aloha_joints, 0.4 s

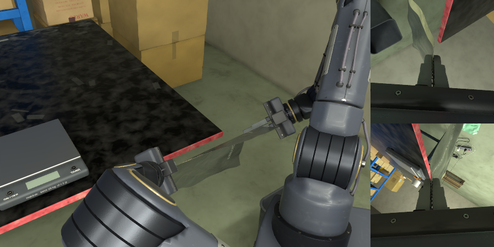R joints 105 20 9 126 -121 -66 -32, 207 -435 914, 83 26 -50, -55 56 -62, 2. L joints -20 64 18 90 46 29 17, 391 -246 917, -20 -81 -55, 55 -56 62, 2. Torso joints 519. Camera 259 333 1524, 14 -78 -62, -98 -19 3
[-0.348, 1.117, 0.320, 1.573, 0.796, 0.506, 0.301, 0.02, 1.835, 0.350, 0.149, 2.205, -2.116, -1.156, -0.554, 0.02, 0.519]

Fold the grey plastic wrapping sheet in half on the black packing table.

[-0.365, 1.157, 0.304, 1.512, 0.786, 0.525, 0.316, 0.03, 1.805, 0.385, 0.162, 2.170, -2.094, -1.128, -0.538, 0.03, 0.519]
